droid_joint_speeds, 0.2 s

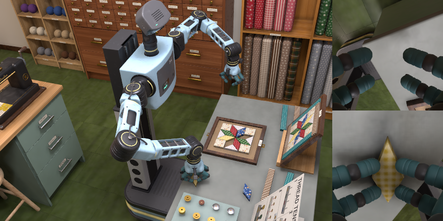R joints 92 77 -123 125 -109 64 28, 344 -302 2, 0 0 -100, -91 -40 0, 14, tips 19 -15 109, 19 16 109, -19 16 109, -19 -15 109. L joints 92 89 -106 128 -99 79 17, 350 340 85, 0 0 -100, 92 -39 0, 30, tips 19 23 109, 19 -23 109, -19 -23 109, -19 24 110. Torso joints 647. Base. Camera 704 -1212 1250, -35 68 -64, 92 38 -10

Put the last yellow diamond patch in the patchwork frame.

[0.14, 0.13, 0.11, 0.15, 0.12, 0.22, -0.05, 1.00, 0.000, 0.000, 0.000, 0.000, -0.004, -0.007, 0.000, -0.010, -0.005, 0.000, 0.005, -0.004, 0.00, 0.01, 0.00, 0.00, 0.00, 0.00, 0.00, 0.73, 0.000, 0.000, 0.000, 0.000, 0.000, 0.000, 0.000, 0.000, 0.000, 0.000, 0.000, 0.000, 0.000, 0.000, 0.000, 0.00]
